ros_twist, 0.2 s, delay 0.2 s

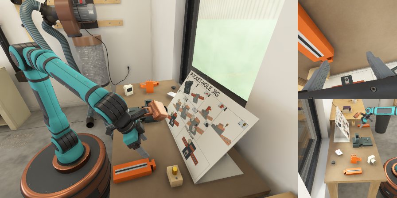R 651 -316 57, 45 5 -89, -10 99 0, 80. Camera 684 -712 512, -2 86 -50, 100 0 -4

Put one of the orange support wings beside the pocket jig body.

twist: {linear: {x: -0.078, y: -0.094, z: 0.012}, angular: {x: 0.00, y: 0.00, z: 0.18}}
gripper: {position: 0.080}
